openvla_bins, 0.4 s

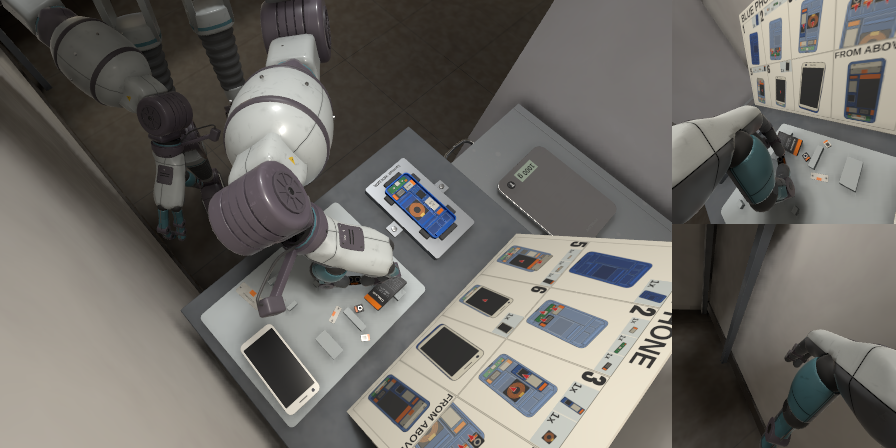R -370 -38 977, -4 37 93, -21 90 -37, 119, tips 21 -14 152, 30 130 154, 6 130 155. L 29 90 621, -3 45 89, -99 10 -9, 6, tips 24 -39 133, 27 -76 136, 9 -56 79. Base. Camera 1482, 5 -38 -93

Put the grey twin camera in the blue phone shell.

128 128 128 128 128 128 255 128 128 128 128 128 128 128 128 128 150 114 136 123 164 216 0 128 128 128 128 128 128 128 128 128 128 128 128
